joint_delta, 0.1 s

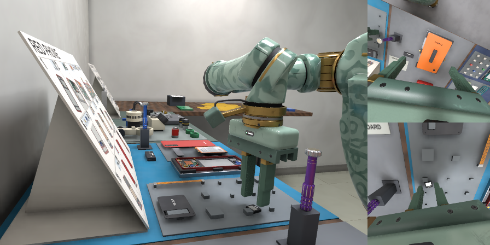R joints 102 22 -84 101 -134 116 35, 522 -55 31, -1 0 -100, 8 -100 0, 28. L joints 138 44 -95 97 159 -128 101, 535 224 234, 0 0 -100, 0 100 0, 110. Torso joints 142. Base. Camera 807 268 221, -40 -90 -18, -91 40 5

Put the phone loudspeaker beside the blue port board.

R497502500502498497502500 B500500500
